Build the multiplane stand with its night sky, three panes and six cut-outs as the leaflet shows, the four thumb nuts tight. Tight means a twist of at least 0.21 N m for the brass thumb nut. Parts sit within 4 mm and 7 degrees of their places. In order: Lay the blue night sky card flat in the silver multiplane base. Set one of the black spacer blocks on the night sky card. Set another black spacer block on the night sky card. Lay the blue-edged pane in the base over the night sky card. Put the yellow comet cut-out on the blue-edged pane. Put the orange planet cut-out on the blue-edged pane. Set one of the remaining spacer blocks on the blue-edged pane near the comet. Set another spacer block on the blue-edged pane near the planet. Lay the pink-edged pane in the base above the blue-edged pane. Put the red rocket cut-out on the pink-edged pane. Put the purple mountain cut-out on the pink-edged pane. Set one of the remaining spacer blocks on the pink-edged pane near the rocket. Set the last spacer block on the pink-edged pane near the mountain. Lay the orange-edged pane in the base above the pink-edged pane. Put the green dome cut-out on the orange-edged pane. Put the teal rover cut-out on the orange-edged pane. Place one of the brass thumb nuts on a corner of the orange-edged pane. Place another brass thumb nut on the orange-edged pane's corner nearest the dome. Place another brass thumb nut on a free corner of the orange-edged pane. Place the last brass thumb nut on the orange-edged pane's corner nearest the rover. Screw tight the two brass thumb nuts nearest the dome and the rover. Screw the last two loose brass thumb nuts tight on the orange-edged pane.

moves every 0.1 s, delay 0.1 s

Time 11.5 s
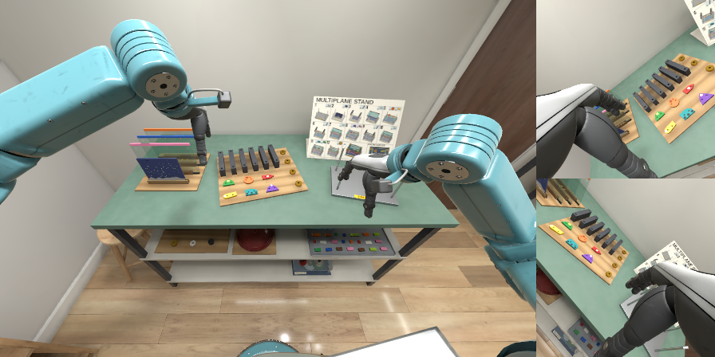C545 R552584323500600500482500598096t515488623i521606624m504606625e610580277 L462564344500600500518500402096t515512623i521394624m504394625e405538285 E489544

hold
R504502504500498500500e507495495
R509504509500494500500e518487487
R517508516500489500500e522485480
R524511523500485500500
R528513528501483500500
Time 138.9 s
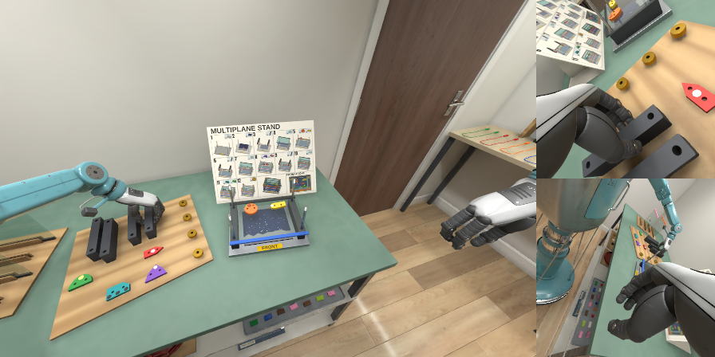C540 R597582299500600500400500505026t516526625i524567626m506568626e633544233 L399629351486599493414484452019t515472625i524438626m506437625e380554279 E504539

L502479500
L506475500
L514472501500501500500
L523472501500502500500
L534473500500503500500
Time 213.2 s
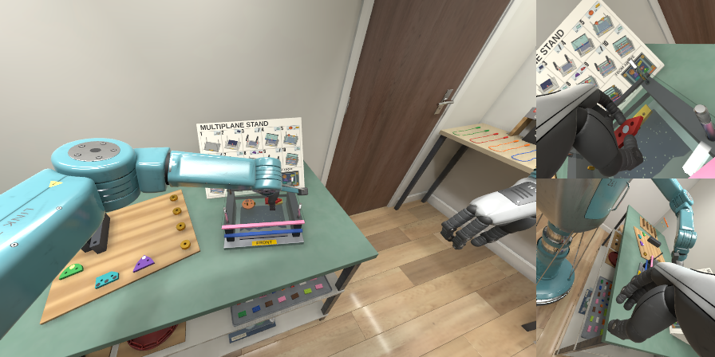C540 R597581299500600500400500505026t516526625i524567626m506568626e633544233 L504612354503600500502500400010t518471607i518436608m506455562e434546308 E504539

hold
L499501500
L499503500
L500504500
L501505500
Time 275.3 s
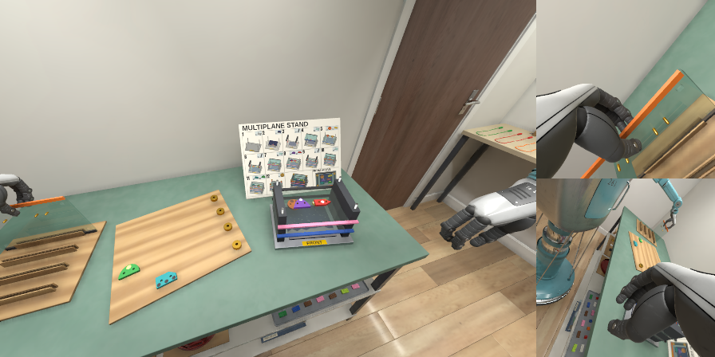C540 R597582299500600500400500505026t516526625i524567626m506568626e633544233 L326598339483598493528498404018t515470624i524437625m507437625e366543252 E504539

Lt500496500i500504500m500504500
Lt500496500i500504500m500504500
Lt500496500i500504500m500505500
Lt500496500i500504500m500505500
Lt500501500i500504500m500499500
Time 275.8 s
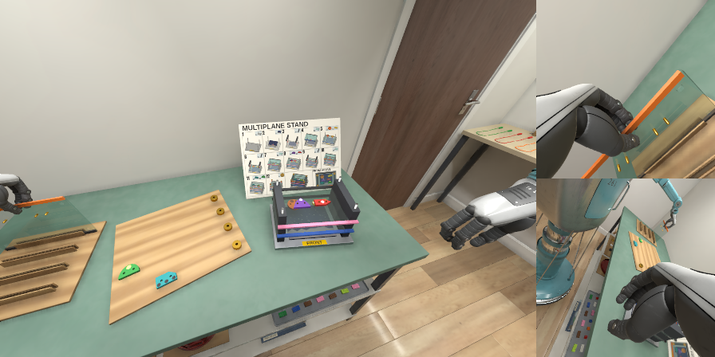C540 R597582299500600500400500505026t516526625i524567626m506568626e633544233 L326598339483598493528498404004t515463625i524443625m507445625e366543252 E504539

Li500505500m500499499
L500501500t500494498i500501499m499503498
Lt501485496i499503498m499507498
Lt502478492i498506496m499510496
Lt502479492i498508497m499510496
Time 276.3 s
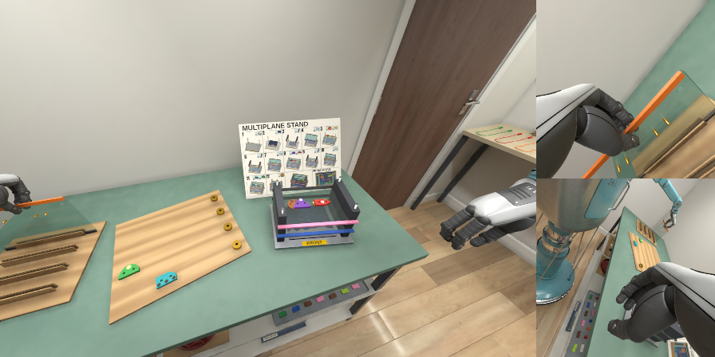C540 R597582299500600500400500505026t516526625i524567626m506568626e633544233 L326598339483598493528498404001t515462624i524446625m506446625e366543252 E504539

Li498509497m499511495
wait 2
L500492500
L500483500499501500500
L503475500
L508471501498502500500
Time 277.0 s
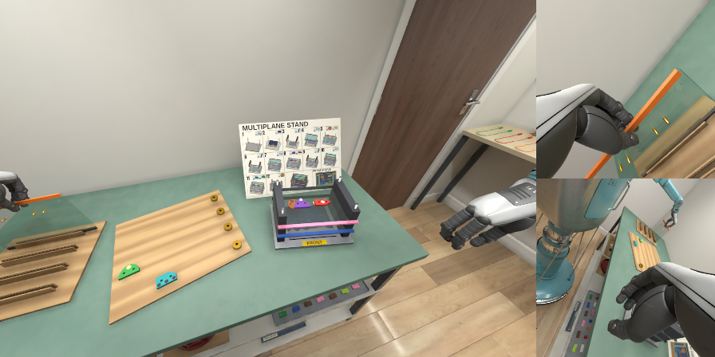C540 R597582299500600500400500505026t516526625i524567626m506568626e634544233 L326595338483598493528498404000t515461624i524446625m506446626e366543252 E504539

L519474502496506499500
L531479503494510499500
L541485504492513499500
L547488504491515499500
L549488504491516499500
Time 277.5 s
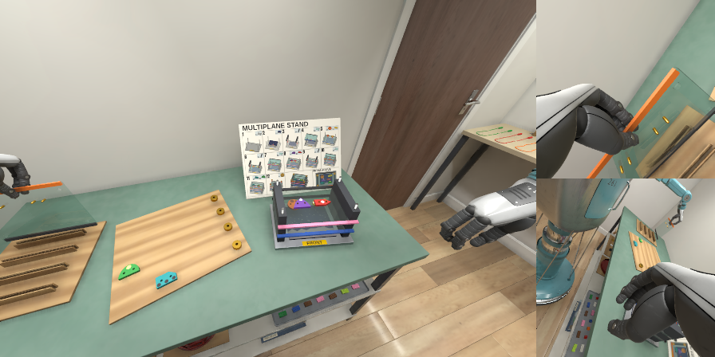C540 R597582299500600500400500505026t516526625i524567626m506568626e634544233 L338583339483598487514489402000t515461624i524446625m506447626e366541253 E504539

L549488504490516499500
L549488503490516498500
L548489502490516498500
L548488502490515499500e508491519
L547488502490515499500e508489520
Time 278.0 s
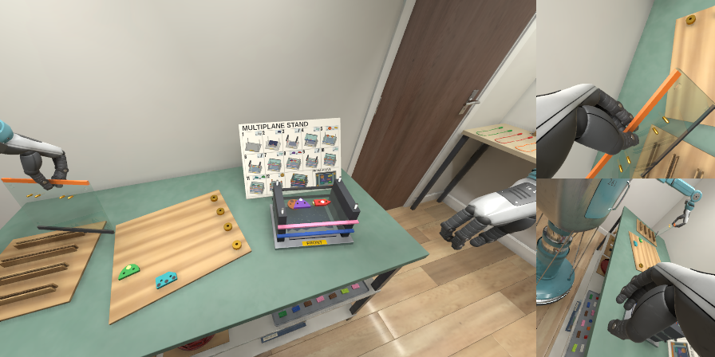C540 R597582299500600500400500505026t516526625i524567626m506568626e633544233 L365577340479595476484472405000t515461624i524446625m506447626e368539260 E504539

L545488500491516500500
L543489499491516501500
L541489498491515502500
L538490496492515503500
L536491495493515504500t502481492m500511493
